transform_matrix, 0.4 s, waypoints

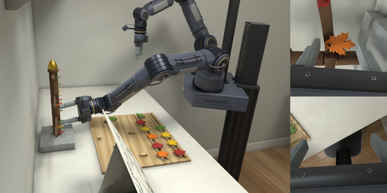R 446 3 286, 0 0 -100, 0 -100 0, 110. L 702 475 98, 81 57 -12, -11 -5 -99, 63. Base. Camera 252 1440 591, 9 -93 -36, -99 -12 6
right matrix: 1.000 -0.001 -0.001 0.446 -0.001 -1.000 -0.002 0.003 -0.001 0.002 -1.000 0.286; gripper: 0.110
left matrix: 0.573 -0.110 0.812 0.702 -0.819 -0.051 0.571 0.475 -0.022 -0.993 -0.120 0.098; gripper: 0.063
base: 0.000 0.000 0.000

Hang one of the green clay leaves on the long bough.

right matrix: 1.000 -0.001 0.000 0.446 -0.001 -1.000 -0.002 0.003 0.000 0.002 -1.000 0.286
left matrix: 0.568 -0.502 0.653 0.554 -0.810 -0.200 0.551 0.421 -0.146 -0.841 -0.521 0.094
